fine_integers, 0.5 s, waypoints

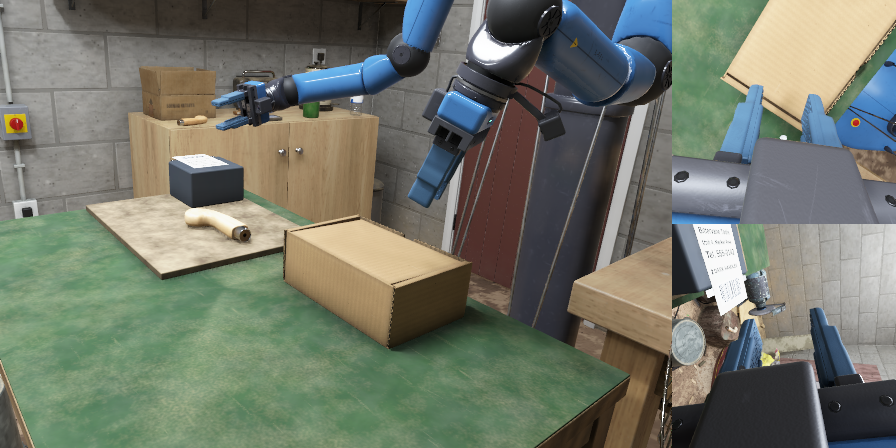R 465 -545 992, 96 17 -20, 20 4 98, 44. L 554 154 1005, 17 -31 -94, -91 -42 -2, 36. Base. Camera 1055 574 1179, -61 -72 -33, -77 63 6
46545,-54466,99247,12578,15010,12195,4440,55385,15352,100491,24657,-15860,4668,3623,0,0,0

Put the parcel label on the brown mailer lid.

46830,-54410,94602,12552,14972,12226,4440,55420,15368,96072,24654,-15857,4669,3623,-4,-15,-1
